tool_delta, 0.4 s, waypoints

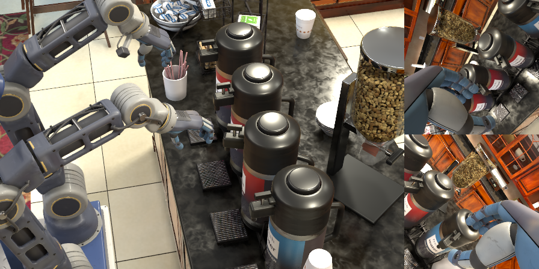R -43 1017 1023, 12 99 8, 89 -14 43, 46, tips 13 13 104, 18 69 105, 3 74 105, -10 74 102. L -132 941 1217, -19 96 20, -96 -14 -24, 40, tips 13 -13 104, 18 -64 105, 3 -66 105, -11 -67 102. Camera 1614, -1 70 72, 100 2 0

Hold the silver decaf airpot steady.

R582515559485489474507t500493500i500503500m500498500r500499500 L513444490499481511492t500496500i500505500m500505500r500505500
